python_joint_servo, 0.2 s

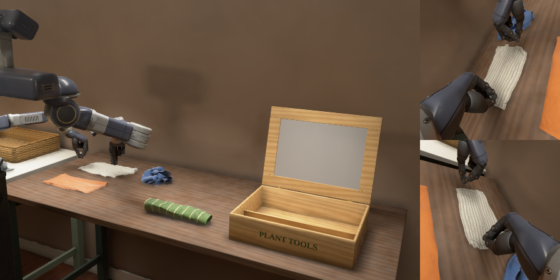R joints 28 67 -91 78 59 -49 14, 564 -24 897, -1 0 -100, 76 65 -1, 0, tips 13 42 123, 24 48 125, 5 51 125, -10 41 62, -22 40 57. L joints 52 59 -83 81 67 -56 -15, 563 189 896, 0 0 -100, -77 64 0, 0, tips 16 -44 124, 25 -52 126, 5 -49 125, -10 -41 61, -22 -40 55. Torso joints 621. Base. Camera -999 -1355 1538, 86 45 -25, 47 -88 2
right.servo_j([0.485, 1.169, -1.580, 1.367, 1.031, -0.856, 0.250])
right.gripper.move(0.000)
right.move_thumb(0.013, 0.042, 0.123)
right.move_index(0.024, 0.048, 0.125)
right.move_middle(0.005, 0.051, 0.125)
right.move_ring(-0.010, 0.041, 0.062)
right.move_little(-0.022, 0.040, 0.057)
left.servo_j([0.905, 1.032, -1.445, 1.422, 1.173, -0.970, -0.263])
left.gripper.move(0.000)
left.move_thumb(0.016, -0.044, 0.124)
left.move_index(0.025, -0.052, 0.126)
left.move_middle(0.005, -0.049, 0.125)
left.move_ring(-0.010, -0.041, 0.061)
left.move_little(-0.022, -0.040, 0.055)
torso.move(0.621)
base.move(0.000, 0.000, 0.000)

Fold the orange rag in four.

right.move_thumb(0.014, 0.045, 0.122)
right.move_index(0.025, 0.050, 0.125)
right.move_middle(0.005, 0.050, 0.125)
right.move_ring(-0.010, 0.041, 0.061)
right.move_little(-0.021, 0.040, 0.056)
left.gripper.move(0.012)
left.move_thumb(0.015, -0.022, 0.127)
left.move_index(0.025, -0.078, 0.129)
left.move_middle(0.004, -0.040, 0.105)
left.move_little(-0.021, -0.040, 0.055)
